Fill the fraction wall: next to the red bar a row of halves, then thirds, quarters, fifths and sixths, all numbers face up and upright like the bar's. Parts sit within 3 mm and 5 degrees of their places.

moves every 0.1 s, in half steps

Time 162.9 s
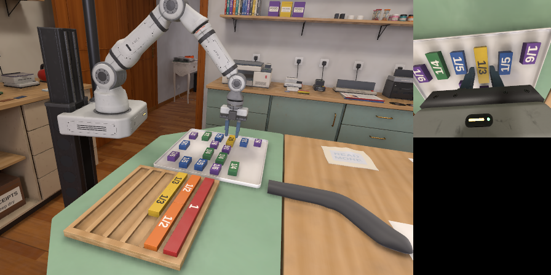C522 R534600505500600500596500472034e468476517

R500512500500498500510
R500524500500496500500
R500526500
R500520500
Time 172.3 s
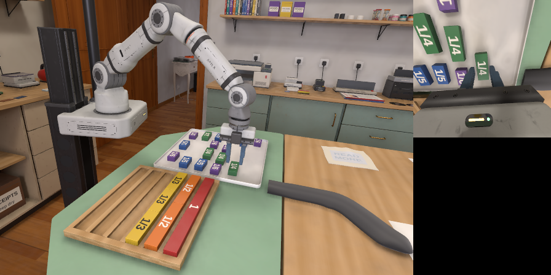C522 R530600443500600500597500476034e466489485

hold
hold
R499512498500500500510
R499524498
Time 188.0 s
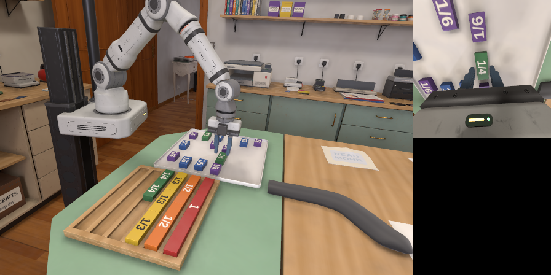C522 R521600460500600500596500471034e461478494

R500506500500500500510
R500518500
R500524500
R500522500
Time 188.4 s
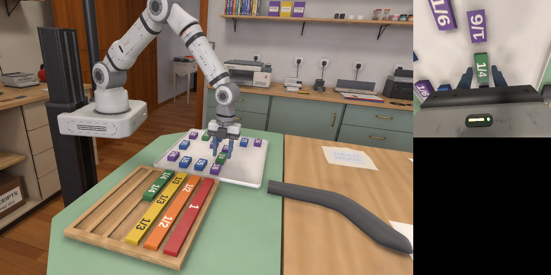C522 R521604460500600500596500471044e463480493

R500516500
hold
hold
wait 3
R498500501500500500479
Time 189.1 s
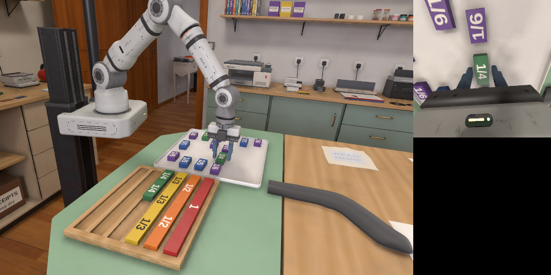C522 R521605460500600500596500471044e464481492

hold
hold
hold
hold
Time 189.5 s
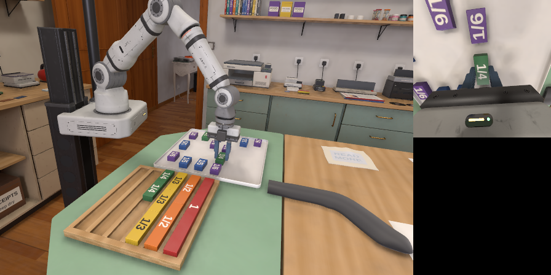C522 R521605460500600500596500471030e463481492

hold
R500486500
R500462500500500500490
R493450488
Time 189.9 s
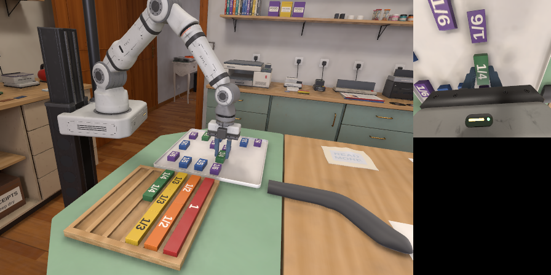C522 R521602460500600500596500471029e462479493

R478458468
R460472445
R444482424
R435488412
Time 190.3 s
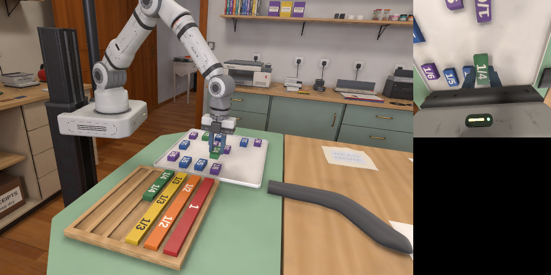C522 R513595449500600500596500471029e455475489

R433494407
R433496407
R433498407
R433500407
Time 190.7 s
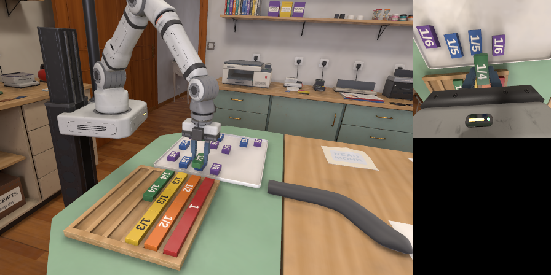C522 R499594429500600500596500471029e448476479

R433500407
R433500407
R433500407
R434500408
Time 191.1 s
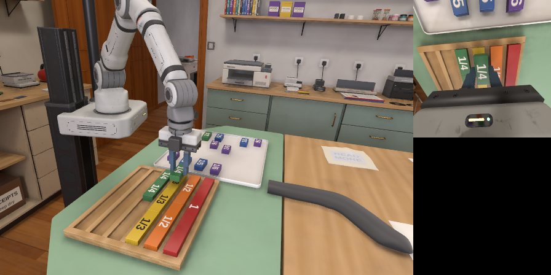C522 R484594409500600500596500471029e441479469

R434500408
R434502408
R436504408
R444508422
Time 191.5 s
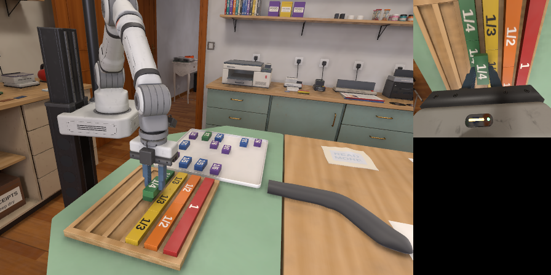C522 R470594389500600500596500471029e434486459

R459510443
R475510467
R489510485500500500500
R498510496
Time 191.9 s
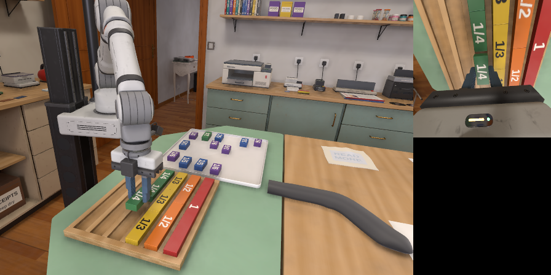C522 R464597381500600500596500471029e431491454

hold
hold
hold
hold
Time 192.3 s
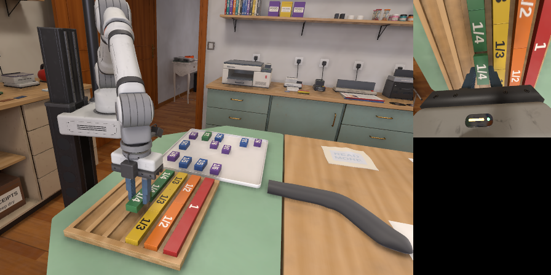C522 R464597381500600500596500471029e431491453

R501508502
R501518502
R501524502
R501522502
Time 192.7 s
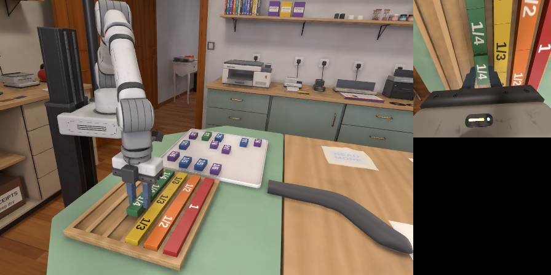C522 R464601381500600500596500471029e431493453

R500516504
R500510504
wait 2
R501500502
hold
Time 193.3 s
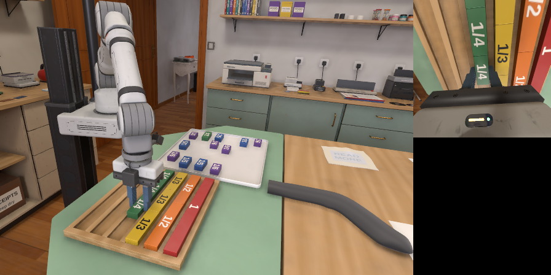C522 R464603381500600500596500472029e432494452

R501500502500500500510
R501500502500500500505
hold
hold
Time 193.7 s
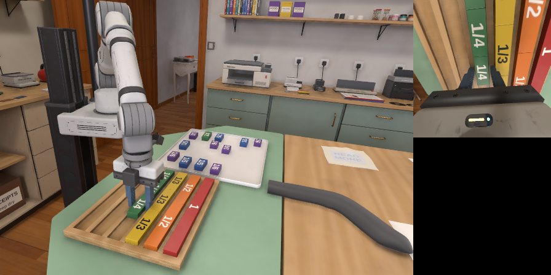C522 R464603382500600500596500472038e432494452

hold
hold
R500496500
R500480500
R502464504
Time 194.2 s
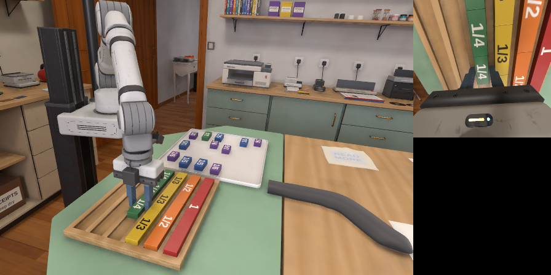C522 R464602382500600500596500472034e432493453

R507464523
R514474548
R524484574
R530488594
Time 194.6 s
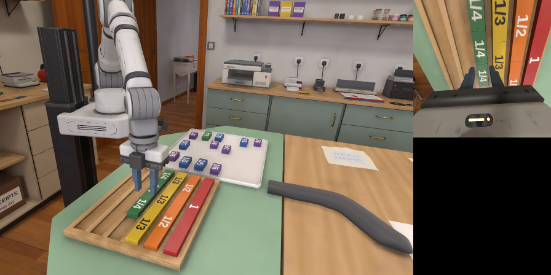C522 R466596389500600500596500472034e432485459

R532492604
R533496605
R533498605
R533500605
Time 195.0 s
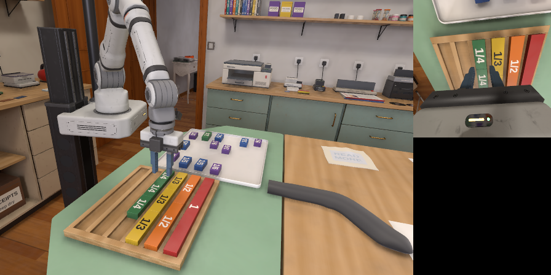C522 R474595413500600499596500472034e436474471

R532500604
R532500604502498499500
R532498604
R534498603
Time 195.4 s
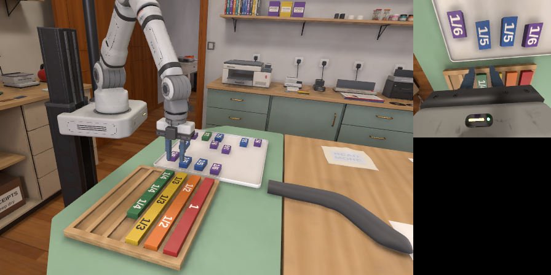C522 R482595436500600500596500472034e439468483

R535500605
R533500605
R532500604500500500500
R532498604
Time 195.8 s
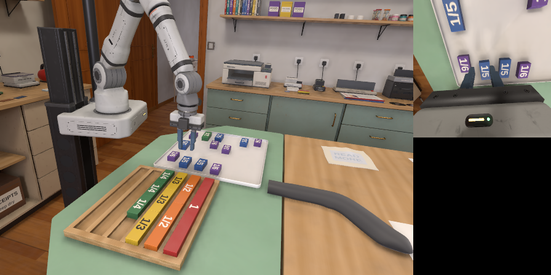C522 R488595456500600500596500472034e443464494

R534498603
R532500604
R532500604
R534500603500498500500
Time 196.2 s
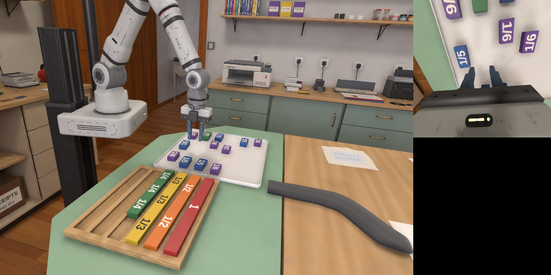C522 R496595481500600499596500472034e446462506

R534502603
R534504603
R531506602
R529510596
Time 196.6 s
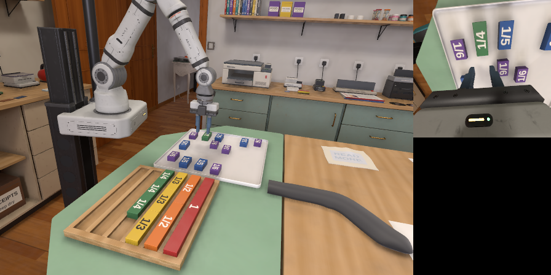C522 R503596503500600499596500473034e451462517

R525514576
R517516551
R508516525
R503514507
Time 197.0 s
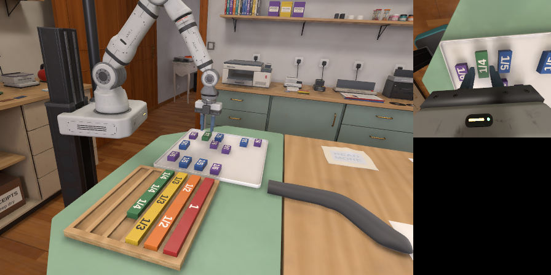C522 R507599515500600499596500473034e455464522

hold
hold
hold
R500512500500498500510
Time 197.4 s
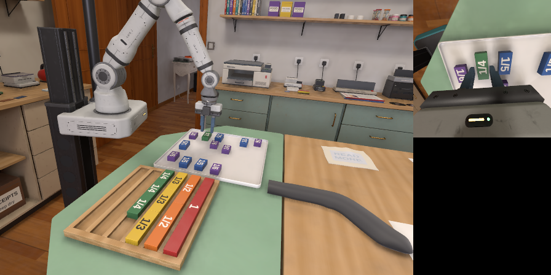C522 R507600515500600500596500473034e456464522

R500524500
R500526500
R499520498
R499510498
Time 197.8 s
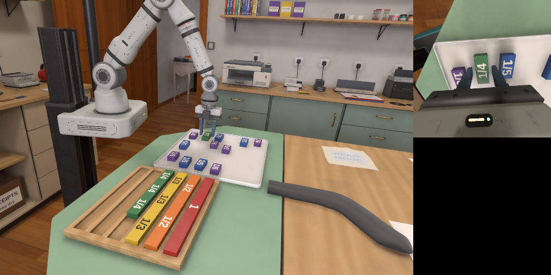C522 R507605515500600500597500474044e459467522

R500504500
hold
hold
R500500500500500500479
hold
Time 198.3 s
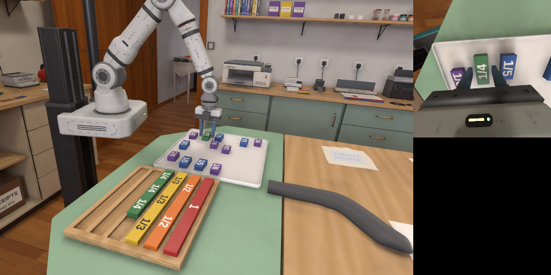C522 R507605515500600500597500474044e459467522

hold
hold
hold
hold
R500494500
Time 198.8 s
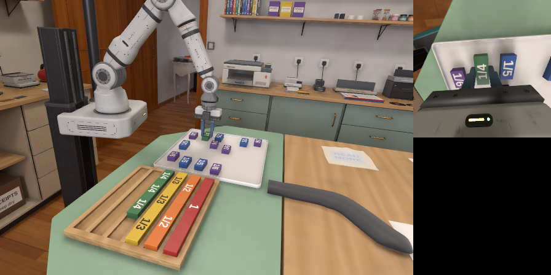C522 R507605515500600500597500474029e459467522

R500474500
R498454496500498500490
R491452478500486500500
R484464452500472500500
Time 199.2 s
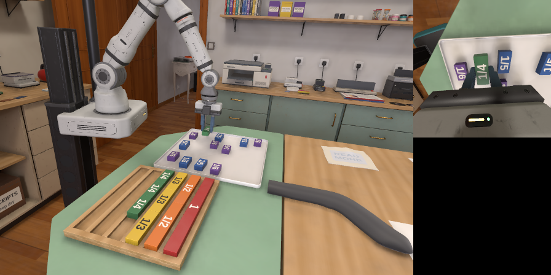C522 R507599514500600500597500476029e454463521

R477476425502458499500
R471484408501446502500
R467490401500440500500
R469496398500440500500
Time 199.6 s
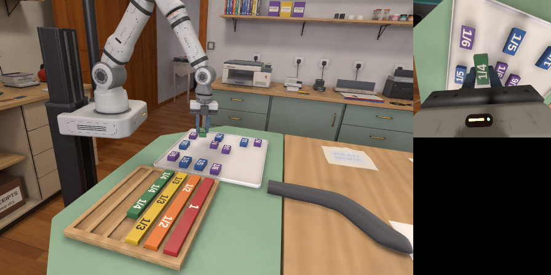C522 R501594495500600500599500515029e448461513

R469498398500440500500
R467500399498440501500
R467500399498440501500
R467500399500438500500
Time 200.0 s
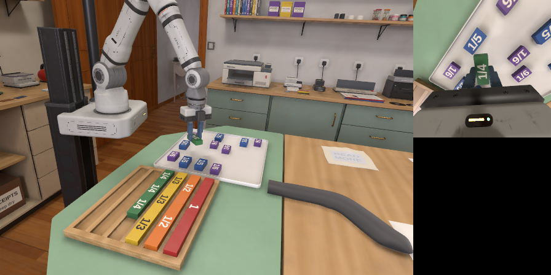C522 R495594476500600500586500551029e445462502

R468500396500438500500
R469500398500440500500
R469500398500440500500
R469500398497440499500
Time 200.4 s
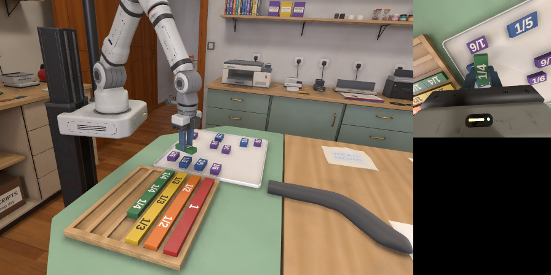C522 R487594451500600501551499586029e441465491

R467500399497440499500
R467500399500438500500
R469500398500438500500
R469500398500440500500
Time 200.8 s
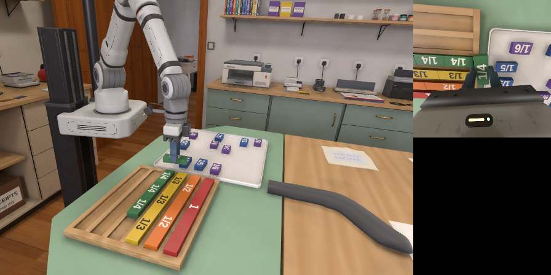C522 R480594429500600501508499600029e438470479

R467500399498440501500
R469500398497440499500
R469500398499440498500
R469500398500440500500
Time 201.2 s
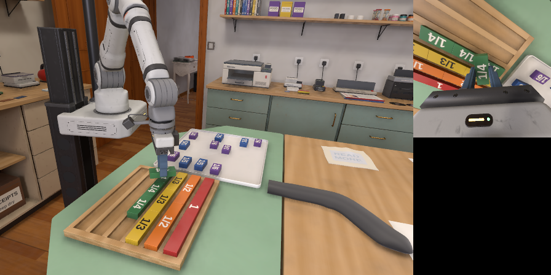C522 R473594407500600500465500593029e435477468

R469500398500440500500
R469500398499440498500
R467500399499440498500
R467502399497440499500
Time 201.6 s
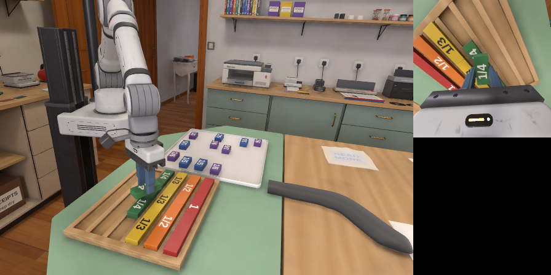C522 R466594385500600501428500569029e431487457

R469504400498440501500
R472506406500444500500
R476508426500456500500
R483508449497468499500
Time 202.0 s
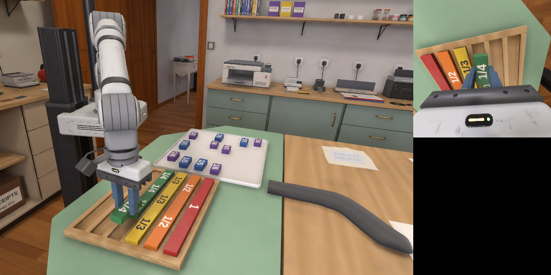C522 R460595366500600501407499536029e429502446

R494508474497482499500
R499510492
R500508500
hold
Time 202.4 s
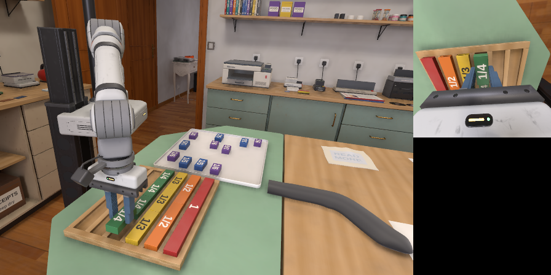C522 R459597363500600500404500528029e428506444

hold
hold
R500508500
R500518500
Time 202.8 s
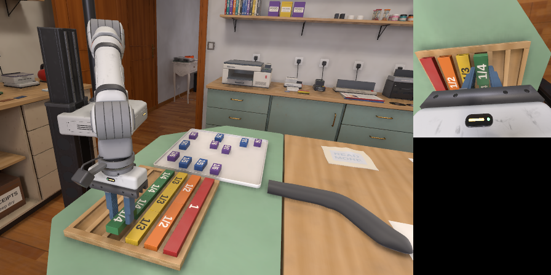C522 R459598363500600500404500528029e428506444

R501520502
R502514504
R500514504
R499518503
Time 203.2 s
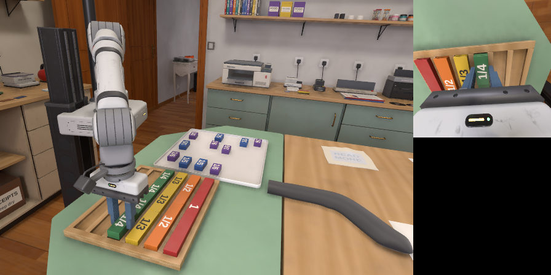C522 R459601363500600500404500528029e429507444

R500514500
hold
hold
R500500500500500500510
R500500500500500500505
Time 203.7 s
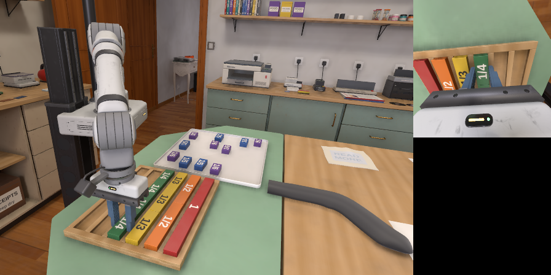C522 R459603363500600500404500528029e429508443

hold
hold
R500496500
R500480500
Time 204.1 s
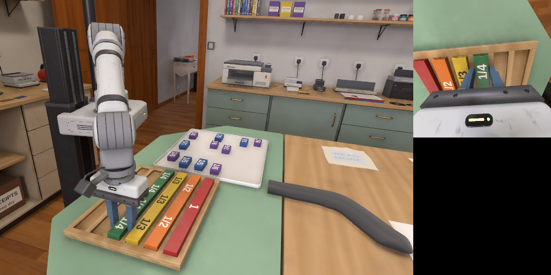C522 R459603363500600500404500528034e429508443

R501464502
R507464521
R516474548
R524482574500498500500
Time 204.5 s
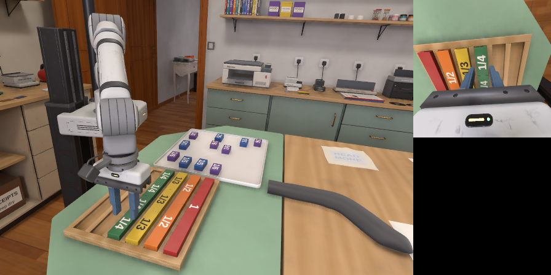C522 R460596368500600500404500528034e429500447

R530486594
R533492601
R534496603
R534500603
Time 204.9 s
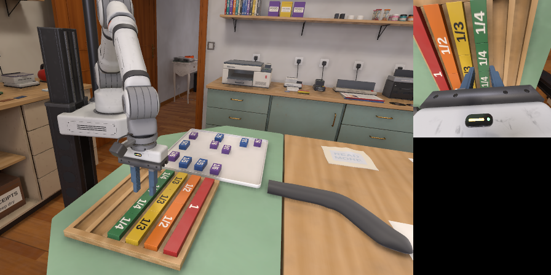C522 R467595389500600499404500528034e432485458

R533498601501498502500
R533498601
R533498601502498499500
R531500602
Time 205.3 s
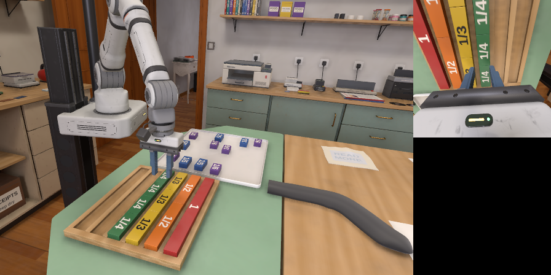C522 R475595411500600500404500526034e436476470

R531500602
R534500603
R533502601500498500500
R533506599
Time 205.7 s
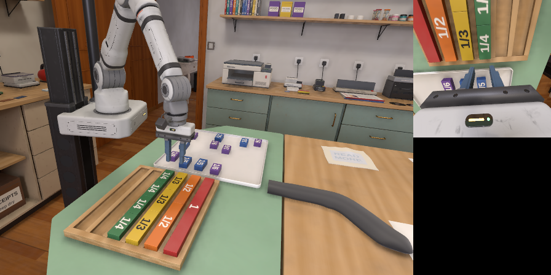C522 R482595433500600499403500526034e439469481

R530510594
R524514574
R517516551
R508516525
